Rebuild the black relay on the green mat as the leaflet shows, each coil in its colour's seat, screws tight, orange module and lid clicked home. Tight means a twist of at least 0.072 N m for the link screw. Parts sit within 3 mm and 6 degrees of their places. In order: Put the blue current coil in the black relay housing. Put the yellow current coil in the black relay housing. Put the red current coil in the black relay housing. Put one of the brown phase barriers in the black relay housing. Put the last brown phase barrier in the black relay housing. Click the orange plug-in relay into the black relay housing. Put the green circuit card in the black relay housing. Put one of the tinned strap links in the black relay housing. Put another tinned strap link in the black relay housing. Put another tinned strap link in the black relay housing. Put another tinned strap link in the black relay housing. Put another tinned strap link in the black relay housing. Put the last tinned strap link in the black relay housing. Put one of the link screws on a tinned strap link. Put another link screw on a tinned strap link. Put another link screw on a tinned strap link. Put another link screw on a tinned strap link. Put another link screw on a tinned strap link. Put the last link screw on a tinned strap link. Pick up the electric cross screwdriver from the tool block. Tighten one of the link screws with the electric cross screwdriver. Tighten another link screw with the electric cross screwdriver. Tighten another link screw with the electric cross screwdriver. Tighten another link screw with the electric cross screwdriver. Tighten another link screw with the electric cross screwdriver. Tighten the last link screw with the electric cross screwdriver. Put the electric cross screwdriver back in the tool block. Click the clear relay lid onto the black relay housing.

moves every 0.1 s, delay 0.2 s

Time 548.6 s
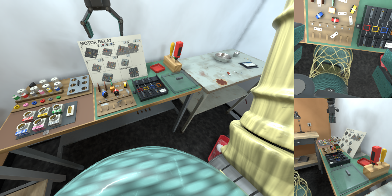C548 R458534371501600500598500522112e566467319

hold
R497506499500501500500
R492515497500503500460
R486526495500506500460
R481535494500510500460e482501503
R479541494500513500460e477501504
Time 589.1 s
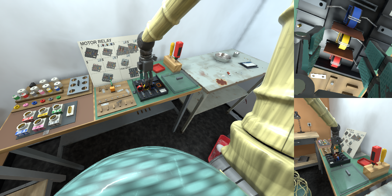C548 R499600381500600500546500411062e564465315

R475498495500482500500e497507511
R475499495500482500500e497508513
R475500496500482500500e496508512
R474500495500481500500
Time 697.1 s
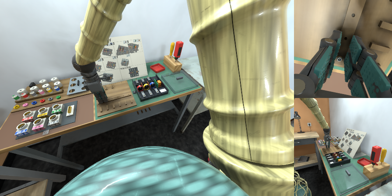C548 R434613350502600499536498407017e515474319

R500500500
R500500499500500500483
hold
R500500500
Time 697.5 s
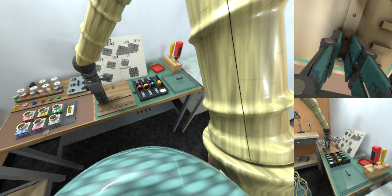C548 R434613350502600499536498407011e515474319

hold
hold
hold
R500496500e505500503
R500492500e507498502
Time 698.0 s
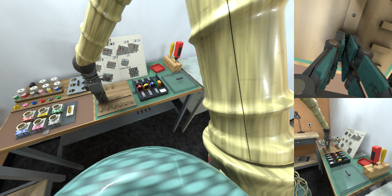C548 R434613350502600499536498407008e515474319

R500488500e507496498
R501485500e509494496
R511482503
R524480507
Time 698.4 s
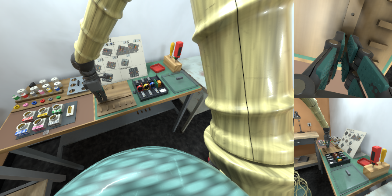C548 R434609350502600499536498407008e517473319

R538485510
R548492512e541491501
R552497514e544493503
R553499514e542494501
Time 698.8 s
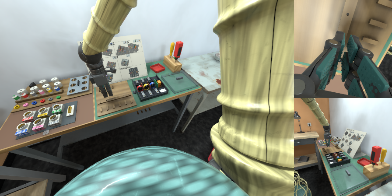C548 R446602353502600499536498407008e528468317

R553499514e542495499
R553499514e542496497
R554499514e542497496
R554499514501500500500e542498495
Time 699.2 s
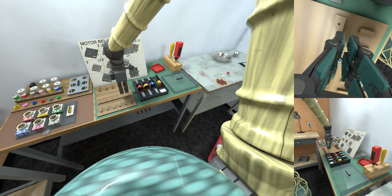C548 R472602360501600499536498407008e552466317

R553499514e542499494
R553499514e542501494
R554499514e541503493
R553499514e540503492
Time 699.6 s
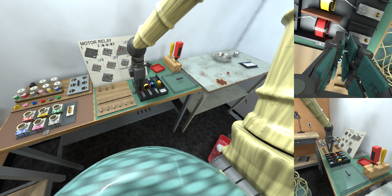C548 R495602366500600499536499407008e572466315

R548500512e535504493
R540503511e528505495
R528507508e516504498
R516509504e505503502
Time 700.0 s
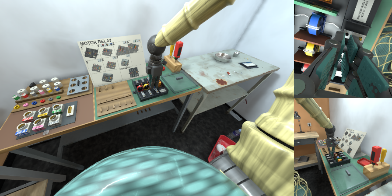C548 R516602372500600499536499407008e588468312

R506506502e499501502
Re499500501
hold
hold
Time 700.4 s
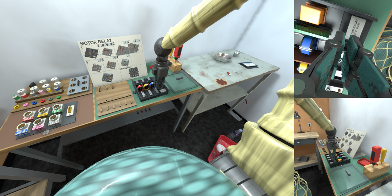C548 R521605373501600499536499407008e590469313

R499502500501500499500
R500504500502499498500
R500505500
R500505500501500500500
hold
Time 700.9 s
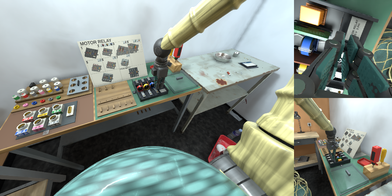C548 R521606373503600501537500407008e587468313

R499501500
R499502500
R499504500
R500503500
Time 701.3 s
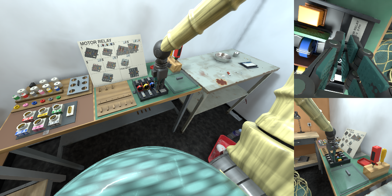C548 R521607373502600502537501407008e586468314

hold
hold
R500502500500500500510
R500502500500500500505
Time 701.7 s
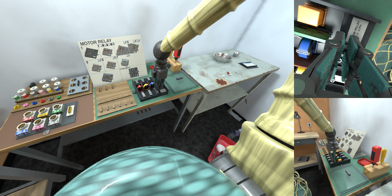C548 R521608373502600502537501407008e586468314

hold
R500501499
R500496499
R500489500e505498494
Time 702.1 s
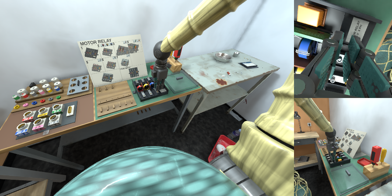C548 R521608373502600501537501407013e586469314

R500478501e510497489
R500468501e514495484
R502460504500500500540e516495481
R505454509500500500540e518496481
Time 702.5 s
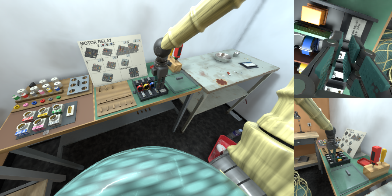C548 R521601373502600502537501407013e590467309

R509454516499500500540e518499485
R512456522499500500535e516502491
R514461528e513504497
R517465533e510505502
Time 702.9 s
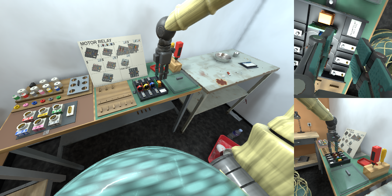C548 R524582378502600501537501407060e598466303

R520472537500500500500e508507508
R521477541e506509512
R522482543500500500500e503511516
R523486544500500500500e502512518
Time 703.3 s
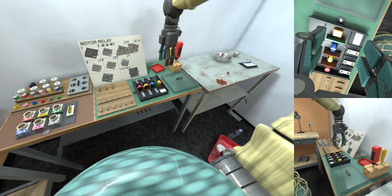C548 R530569391501600501537500407062e602469304

R524489544500500500500e501512521
R524491544500500500500e500513522
R524492545e498514523
R524493545e496515523
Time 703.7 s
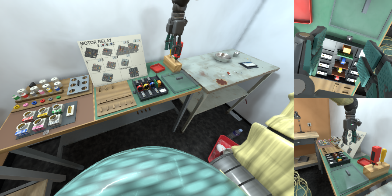C548 R542561412500600500537500407062e604475314

R524492545501500500500
R524492545
R522494542500500500500
R519497537e493517524
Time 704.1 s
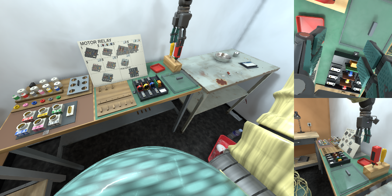C548 R553558431499600499537500407062e601482324

R514501528
R509506517
R503507508
hold
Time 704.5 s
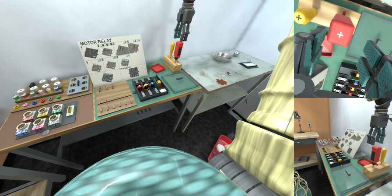C548 R561557446499600498537499407062e599488333

R500500500
hold
hold
R499509500500501500500
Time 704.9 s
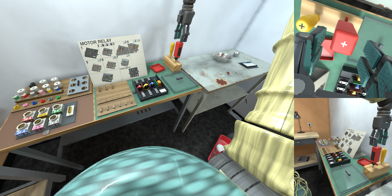C548 R561559447499600499537499407062e599489333

R499518499
R500526499500501500500
R500527499500501500500e505507505
R499525499e505508505
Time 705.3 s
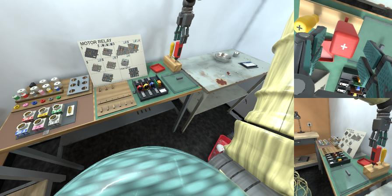C548 R561563447499600499536499407062e599489334

R499521499500501500500e503506504
R500516499
R500511499
R500507500
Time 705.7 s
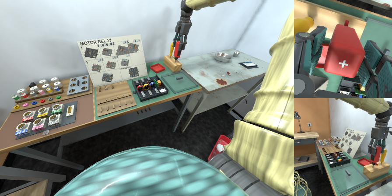C548 R561575447500600499534499406062e600492336

R499504500
hold
hold
R500499500500500500460
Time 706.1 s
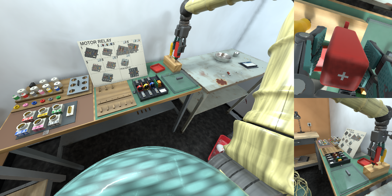C548 R561578447499600499534499406062e600493336

R500500500500500500460
R500500500500500500460
R500499499500500500460
R500499499500500499490
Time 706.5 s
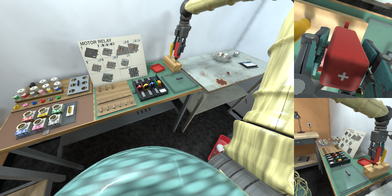C548 R561578447499600499534499406042e600493337

R499499500500500499490
R499499500500500500490
hold
hold
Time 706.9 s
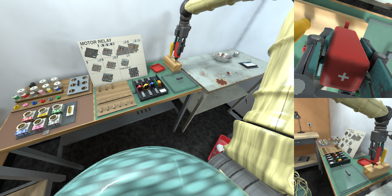C548 R561578447500600499534499406042e600493337

hold
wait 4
R499498499
hold
hold
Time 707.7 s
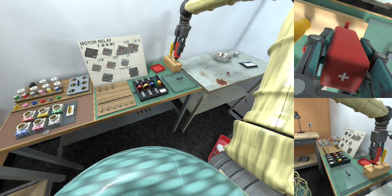C548 R561578447499600499535499406042e600493336

hold
R499494499
R499489499
R500483499
R500479500
R499473499e498495497
